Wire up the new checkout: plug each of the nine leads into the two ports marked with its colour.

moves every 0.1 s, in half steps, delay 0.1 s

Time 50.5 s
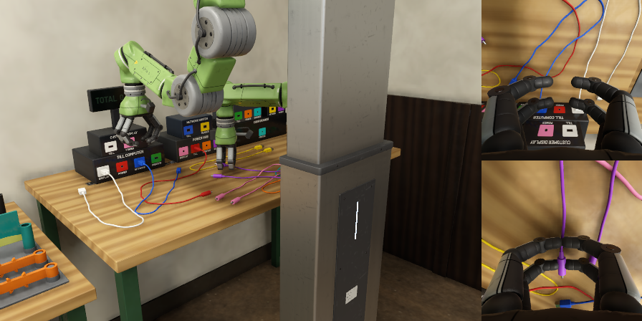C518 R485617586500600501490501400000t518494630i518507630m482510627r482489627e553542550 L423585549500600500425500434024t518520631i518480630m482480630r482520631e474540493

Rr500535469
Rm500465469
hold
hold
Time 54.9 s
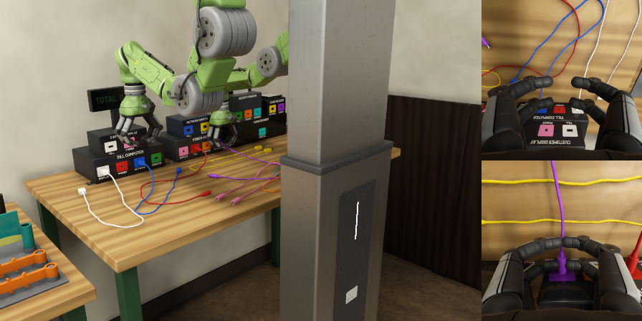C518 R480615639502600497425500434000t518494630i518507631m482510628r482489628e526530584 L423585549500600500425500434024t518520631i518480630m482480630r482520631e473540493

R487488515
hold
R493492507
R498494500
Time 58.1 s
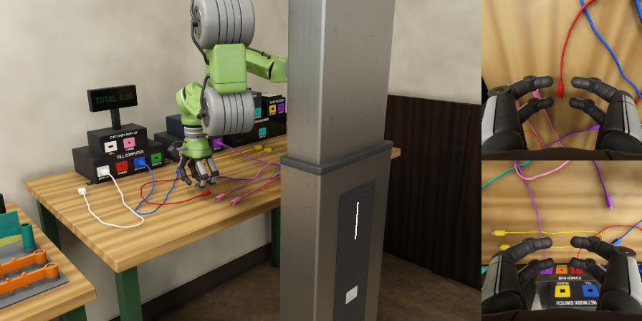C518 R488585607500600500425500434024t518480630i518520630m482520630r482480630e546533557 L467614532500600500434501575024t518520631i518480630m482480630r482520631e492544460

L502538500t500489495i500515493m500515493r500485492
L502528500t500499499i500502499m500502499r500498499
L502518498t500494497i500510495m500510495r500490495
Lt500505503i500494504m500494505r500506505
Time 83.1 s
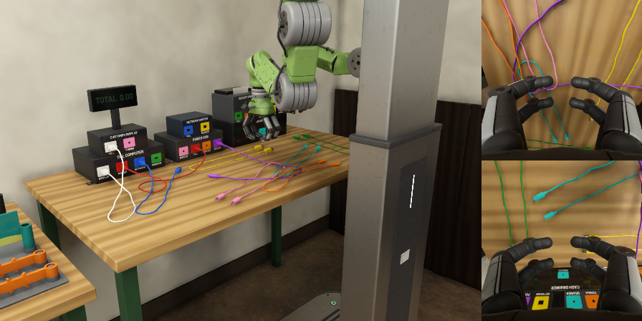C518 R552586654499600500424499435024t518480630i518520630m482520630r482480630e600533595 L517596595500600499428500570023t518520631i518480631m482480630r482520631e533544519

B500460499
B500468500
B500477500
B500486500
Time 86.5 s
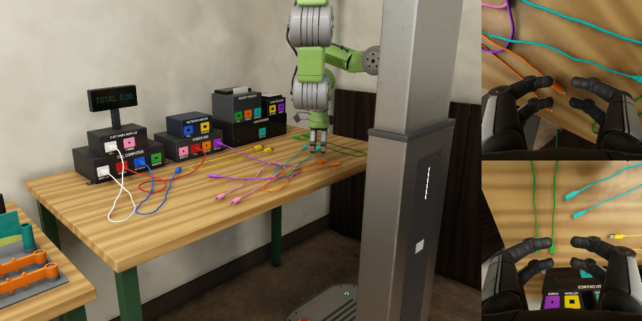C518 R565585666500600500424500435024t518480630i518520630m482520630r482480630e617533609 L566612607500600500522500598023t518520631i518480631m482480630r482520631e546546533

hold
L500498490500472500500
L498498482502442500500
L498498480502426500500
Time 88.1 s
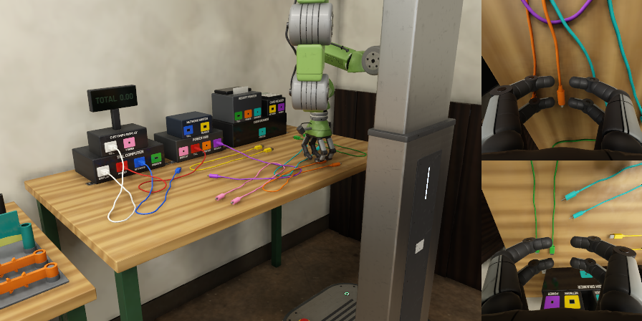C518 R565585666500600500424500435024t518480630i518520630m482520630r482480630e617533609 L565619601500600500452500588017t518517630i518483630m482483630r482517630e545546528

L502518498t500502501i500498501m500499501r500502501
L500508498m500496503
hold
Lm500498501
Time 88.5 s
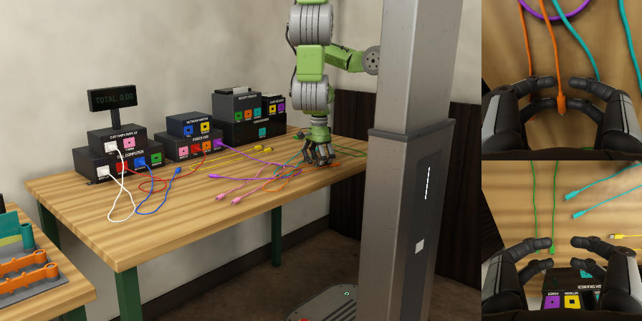C518 R565585666500600500424500435024t518480630i518520630m482520630r482480630e617533609 L565623601500600500452500588016t518516630i518484630m482484630r482516630e545546528

L502502498t500497501i500502501m500502501r500498501
Lt500495501i500504501m500504501r500496501
hold
Lt500496500i500505500m500505500r500495500
Lt500497500i500505500m500500501r500499500
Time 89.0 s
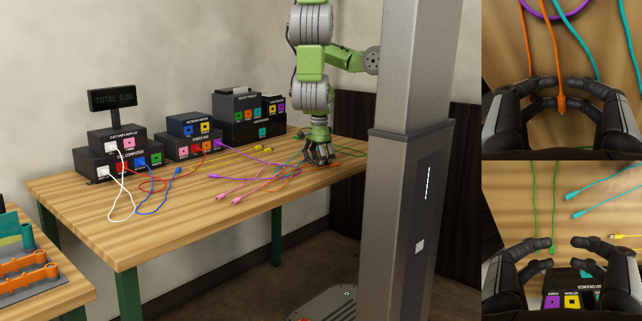C518 R565585666500600500424500435024t518480630i518520630m482520630r482480630e617533609 L565622601500600501452499588009t518512631i518487630m482487631r482514631e545546528

Lt500497500i500505500m500499500
Lt500497500i500505500m500499500
Lt500496500i500505500
Li500505500
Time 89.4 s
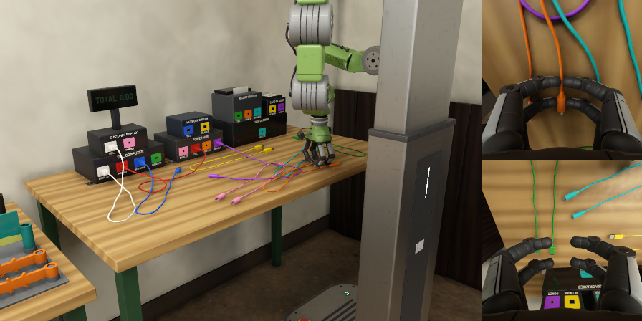C518 R565585666500600500424500435024t518480630i518520630m482520630r482480630e617533609 L565622602500600501452499588001t518509631i518491631m482487630r482513631e545546528

Lt500496500i500505500
Lt500501500i500501500
L500504498t500490492i500517488m500517490r500483489
L500504498500500498500t500480482i500530473m500531475r500469475
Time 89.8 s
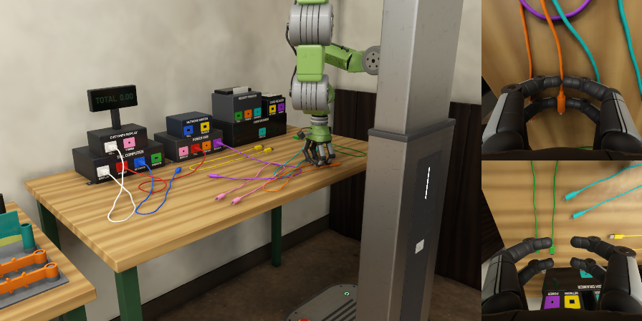C518 R565585666500600500424500435024t518480630i518520630m482520630r482480630e617533609 L565622601499600500452499588000t518508631i518492631m482486631r482513631e545546528

Lt500474475i500536460m500537463r500463463
Lt500476478i500534464m500535466r500464465
L502494500t501476480i500534466
L502488498m500535468r500465467
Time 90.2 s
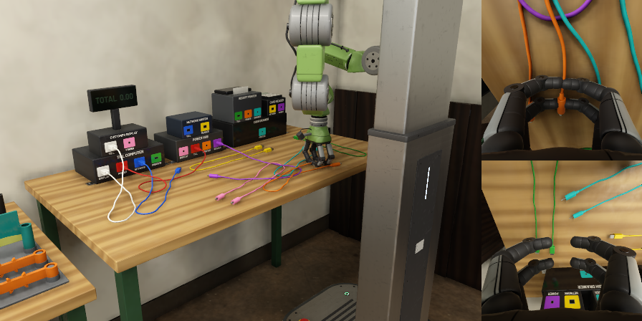C518 R565585666500600500424500435024t518480630i518520630m482520630r482480630e617533609 L565623601500600500452500588000t517505627i518496627m482489628r482511628e545546528

L502480498
L500474498i500534465
L500468500t499477479i500534464
L500468500
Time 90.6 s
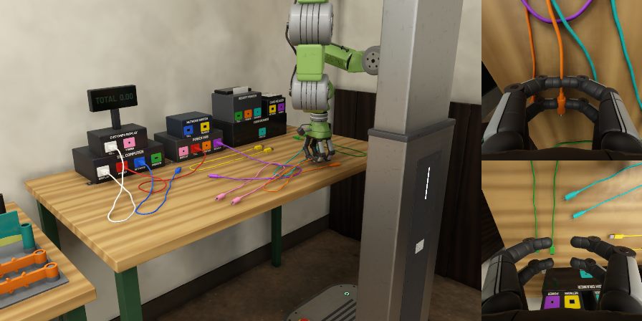C518 R565585666500600500424500435024t518480630i518520630m482520630r482480630e617533609 L565618601500600500452500588000t520504628i518495628m482489628r482511628e545546527

L500480498
Lt500477478
Li500535463m500536467r500464466
hold
hold
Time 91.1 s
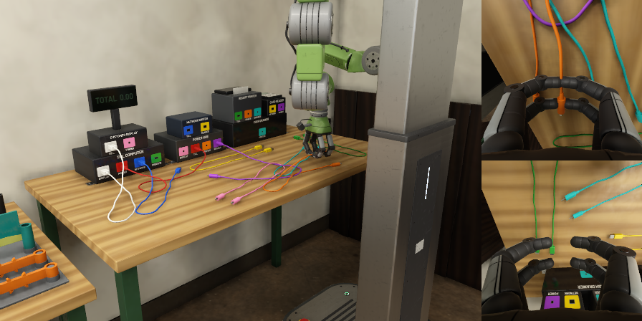C518 R565585666500600500424500435024t518480630i518520630m482520630r482480630e617533609 L565615601500600500452500588000t520504628i518495629m482489628r482510628e545545527

L480488502500496500500
L454474507500486500500t498476478
L425468513500466500500
L405470515500448502500
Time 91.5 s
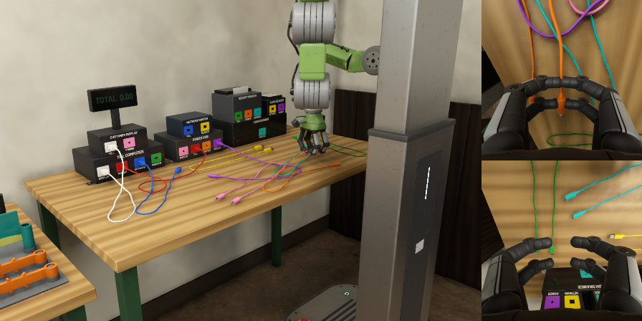C518 R565585666500600500424500435024t518480630i518520630m482520630r482480630e617533609 L558611603501600500446500584000t518504629i518495629m482489628r482510628e546545526

L395478517500436502500t501476478
L391486518500430502500
L389496518498428502500t503476478
L389502518498428502500
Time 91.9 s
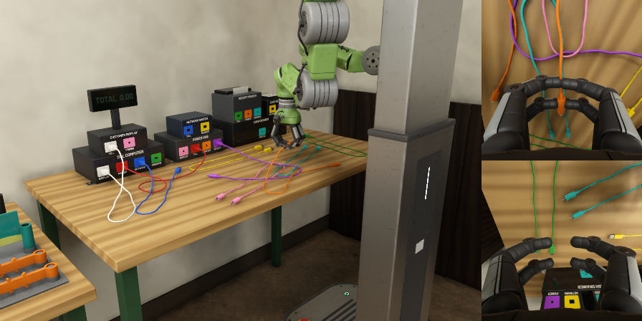C518 R565585666500600500424500435024t518480630i518520630m482520630r482480630e617533609 L536607606501600500413501550000t517504629i518495629m482489628r482510628e549544529

L389502518500428502500t501476477
L389502518500428502500t498476477
L390504520501428504500e471504557
Re500502500 L390506522499428504500e461504559
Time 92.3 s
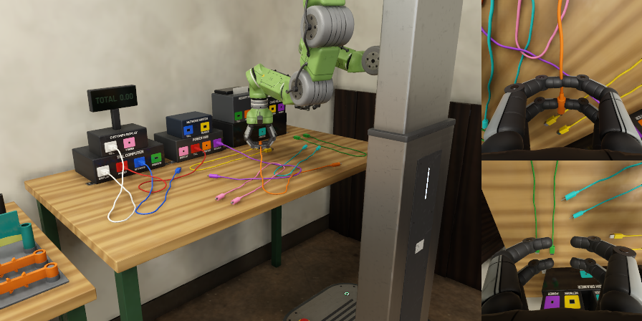C518 R565585666500600500424500435024t518480630i518520630m482520630r482480630e617533609 L512608610501600500400501499000t519504629i518495629m482489628r482510628e547545540

L391510526498426502500t501476478
L394512531500428502500
L405516535500438502500
L418520537500452502500t499476478r500464467
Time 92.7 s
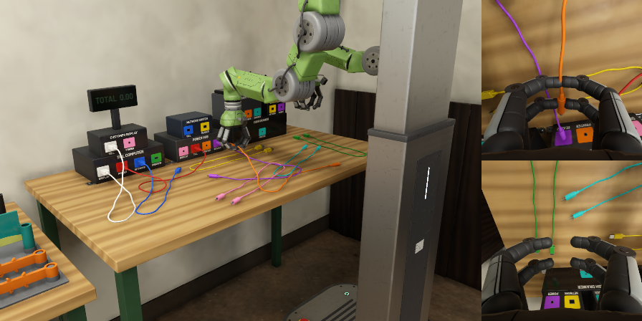C518 R565585666500600500424500435024t518480630i518520630m482520630r482480630e617533609 L489611616501600500414501449000t520504629i518496629m482489628r482510628e537544553

L439516532500472502500t498476478
L460512524500488502500
L480506514t499476477i500535462
Lt500476476i500535461
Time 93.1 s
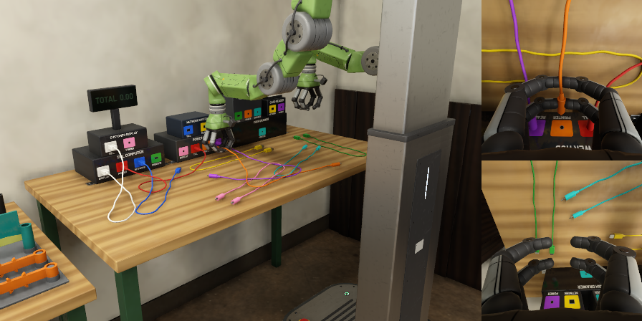C518 R565585666500600500424500435024t518480630i518520630m482520630r482480630e617533609 L477615622501600499424500435000t518504630i518495630m482489628r482510628e526540564

hold
L504498497500500502500r500464466
hold
hold
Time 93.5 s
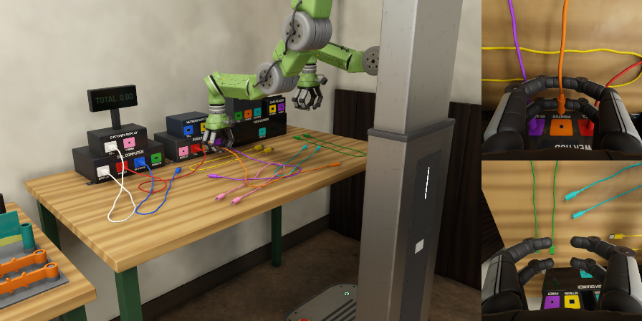C518 R565585666500600500424500435024t518480630i518520630m482520630r482480630e617533609 L477615622500600500424500435000t518504630i518495630m482489628r482510628e526540564

hold
L500498500
Re500490500 L495498505502500502500e495484505
L488500513505500503500
L483500518505500503500i500536460
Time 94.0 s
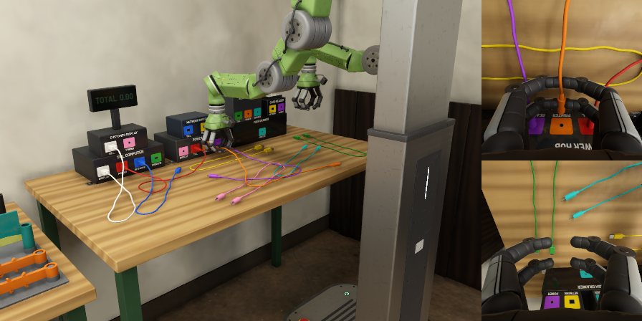C518 R565585666500600500424500435024t518480630i518520630m482520630r482480630e617532609 L476614623499600501424500435000t518504630i518495630m482489628r482510628e526539564

L485500515
L487496515
L492498510
L495498507
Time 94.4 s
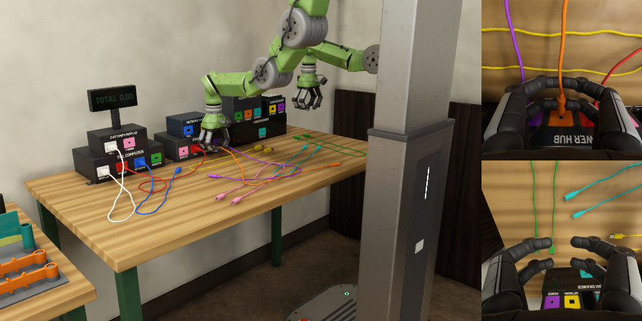C518 R565585666500600500424500435024t518480630i518520630m482520630r482480630e617532609 L472615627498600502424500435000t518504630i518495630m482489628r482510628e523537568

L498498502t500476475
L496498503
L495498505
L495496507t502475475
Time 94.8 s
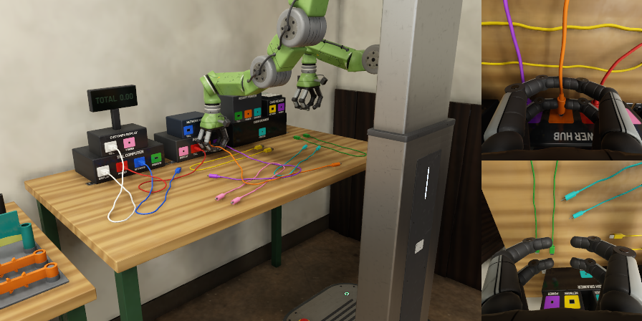C518 R565585666500600500424500435024t518480630i518520630m482520630r482480630e617532609 L471615628498600502424500435000t517505630i518496630m482489628r482510628e522536569

L494496509t502474475
L492496510
L490494510t499474475
L490494512
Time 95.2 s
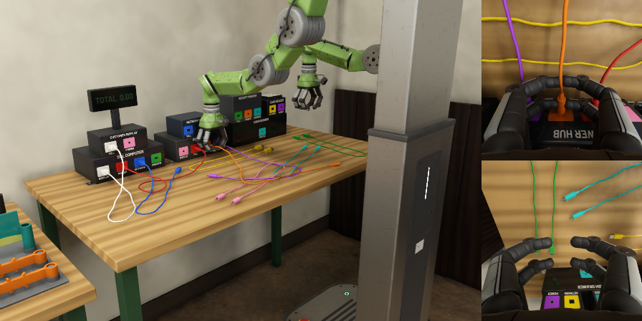C518 R565585666500600500424500435024t518480630i518520630m482520630r482480630e617532609 L470615629498600502424500435000t520505630i518496630m482489628r482510628e520535570

L489494515
L487492515
L487490517
L487490517
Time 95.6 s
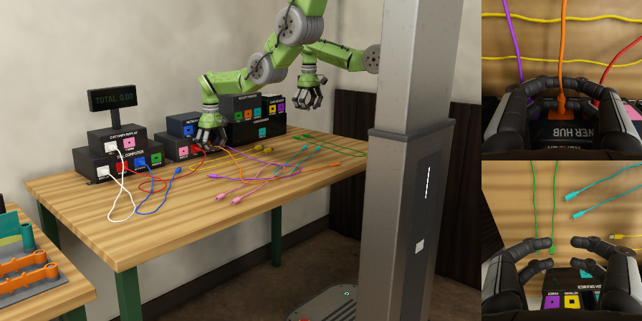C518 R565585666500600500424500435024t518480630i518520630m482520630r482480630e617532609 L470615630499600501424500435000t518504630i518495630m482489628r482510628e519534572

hold
L490492512
L497494505i500536459
L500496502
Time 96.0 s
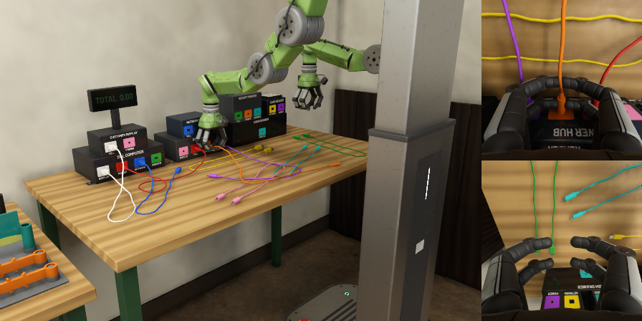C518 R566585666500600500424500435024t518480630i518520630m482520630r482480630e617532609 L470615630498600502424500435000t518504630i518495630m482489628r482510628e519534572

hold
L498496502
hold
hold
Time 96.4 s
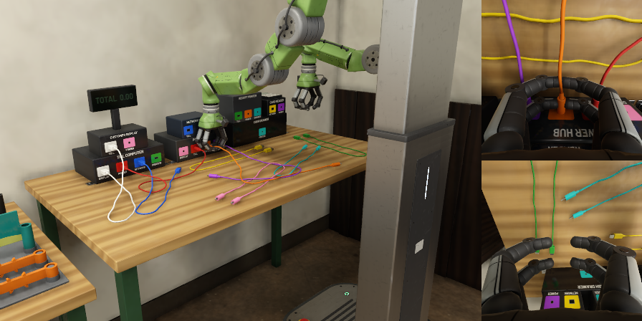C518 R565585666500600500424500435024t518480630i518520630m482520630r482480630e617532609 L470615630498600502424500435000t518504630i518495630m482489628r482510628e520534571

R508498490 Lt501478478i500533464m500534471r500466471
R515498483500498500500 Lt501491489i500518483m500520487r500480487
R516500480 Lt501509499i500495497m500499500r500501500
R515500483500498500500 Lt500516502i500485501m500491503r500509503
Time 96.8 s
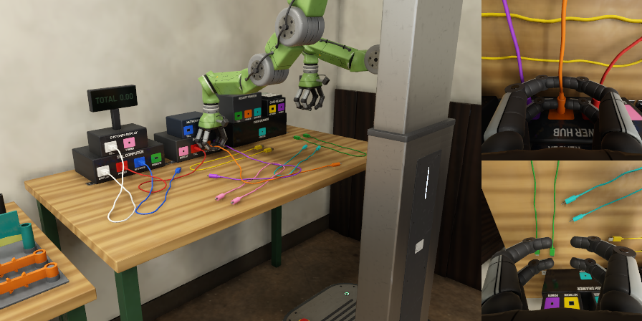C518 R567585664500600500424500435024t518480630i518520630m482520630r482480630e618532607 L470615630498600502424500435000t518505629i518496629m482489628r482511629e520534571

R508500488 Li500481502m500490502r500511502
L502496500t500508501i500483502m500490502r500510502
L513480491i500493501m500496501r500504501
L527464484500502500500i500500499r500502500
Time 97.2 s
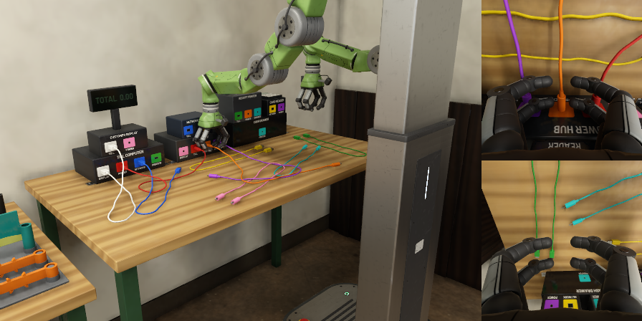C518 R568585662500600500425500434024t518480630i518520630m482520630r482480630e620532605 L470614630498600502424500435026t518520631i518478631m482480630r482520631e520534571

R504498497 L557466478500508500500i500503500
L585480475500516500500t500501500i500502500
L589492486498540500500
L580498502498566500500t500501500
